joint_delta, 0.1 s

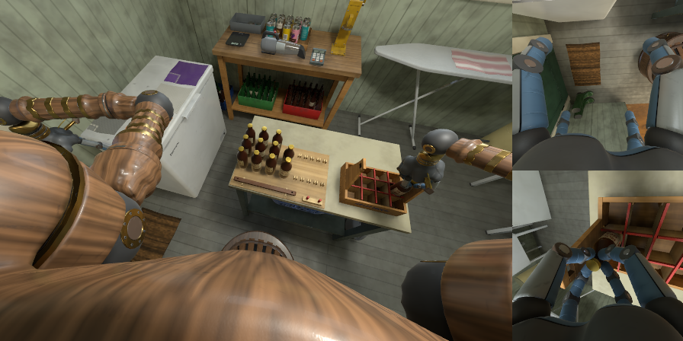R joints 78 92 -118 111 62 -79 0, 530 -613 178, -2 -40 -91, 75 60 -28, 21, tips 0 -20 177, 15 -1 176, 0 20 176, -25 1 178. L joints 19 69 84 97 -70 -98 13, 334 810 236, -1 0 -100, 61 -80 0, 195, tips 0 110 179, 110 0 179, 0 -110 179, -110 0 179. Torso joints 455. Base. Camera 99 12 880, 45 9 -89, 19 -98 0

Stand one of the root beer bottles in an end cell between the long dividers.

R497485488491482504506485t500523485i473501482m497473482r535493477 B500500500
